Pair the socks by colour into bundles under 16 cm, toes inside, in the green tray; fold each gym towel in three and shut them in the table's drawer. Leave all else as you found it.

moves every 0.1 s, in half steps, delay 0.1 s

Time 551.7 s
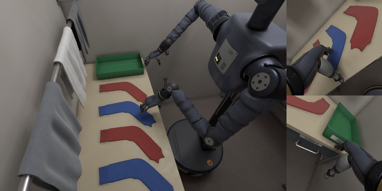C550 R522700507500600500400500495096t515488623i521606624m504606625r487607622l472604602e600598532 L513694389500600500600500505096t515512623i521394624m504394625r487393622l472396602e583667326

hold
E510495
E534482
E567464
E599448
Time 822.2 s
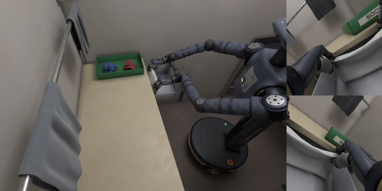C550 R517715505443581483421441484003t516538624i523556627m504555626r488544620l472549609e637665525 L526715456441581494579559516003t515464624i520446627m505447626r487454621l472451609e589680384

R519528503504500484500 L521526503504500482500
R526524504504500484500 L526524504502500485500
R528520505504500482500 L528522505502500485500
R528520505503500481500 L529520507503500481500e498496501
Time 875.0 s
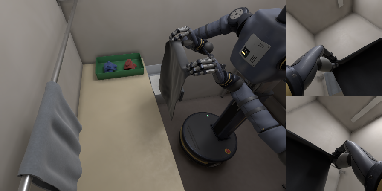C550 R537594418402514483486401498000t515540623i522552626m504551625r487547622l472549610e580640503 L547594365401513501513599503000t514461625i522448626m505452626r487453622l473451609e624622290

hold
hold
hold
L500498500
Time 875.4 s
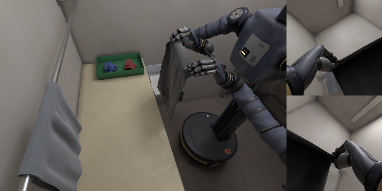C550 R537594418402514483486401497000t515540623i522552626m504551625r487547622l472549610e580640503 L547594365401513501513599503000t514461625i522448626m505452626r487453622l473451609e625623289

hold
hold
L500500500
hold
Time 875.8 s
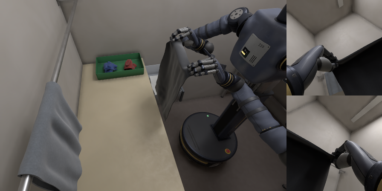C550 R537594418402514483486401497000t515540623i522552626m504551625r487547622l472549610e580640503 L547594365401513501513599503000t514461625i522448626m505452626r487453622l473451609e625623289

hold
hold
hold
hold
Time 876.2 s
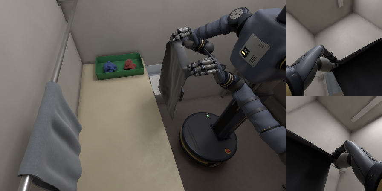C550 R537594418402514483486401497000t515540623i522552626m504551625r487547622l472549610e580640503 L547594365401513501513599503000t514461625i522448626m505452626r487453622l473451609e625623289

hold
hold
hold
hold
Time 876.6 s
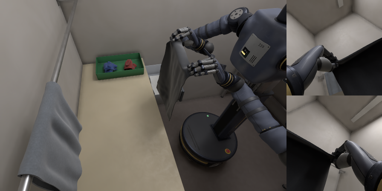C550 R537594418402514483486401497000t515540623i522552626m504551625r487547622l472549610e580640503 L547594365401513501513599503000t514461625i522448626m505452626r487453622l473451609e625623289

hold
hold
hold
hold
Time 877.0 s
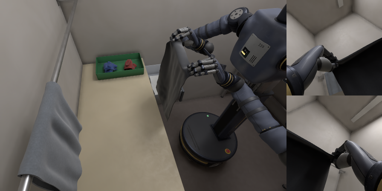C550 R537594418402514483486401497000t515540623i522552626m504551625r487547622l472549610e580640503 L547594365401513501513599503000t514461625i522448626m505452626r487453622l473451609e625623289

hold
hold
hold
hold
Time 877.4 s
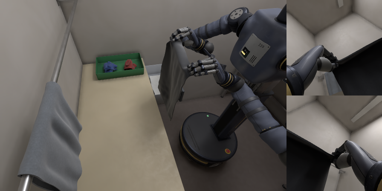C550 R537594418402514483486401497000t515540623i522552626m504551625r487547622l472549610e580640503 L547594365401513501513599503000t514461625i522448626m505452626r487453622l473451609e625623289

hold
hold
hold
hold
